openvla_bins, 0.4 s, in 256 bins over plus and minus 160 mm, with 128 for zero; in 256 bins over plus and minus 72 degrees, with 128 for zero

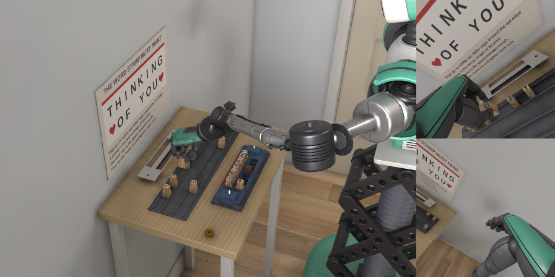R 243 -458 1704, 0 80 60, -93 -23 30, 96, tips 15 -12 123, 21 106 124, 4 106 125, -13 107 122, -28 104 102. L -73 54 1614, -15 76 63, 91 35 -21, 2, tips 15 -35 123, 16 -60 124, 7 -44 69, -10 -40 61, -21 -39 55. Base. Camera 1939, 0 -80 -60

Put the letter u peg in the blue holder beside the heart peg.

128 128 128 128 128 128 255 128 128 128 128 128 128 128 128 128 128 128 128 128 128 128 191 132 112 119 130 125 0 126 135 131 126 121 132 128 128 124 128 127 126 127 127 126 128 128 128
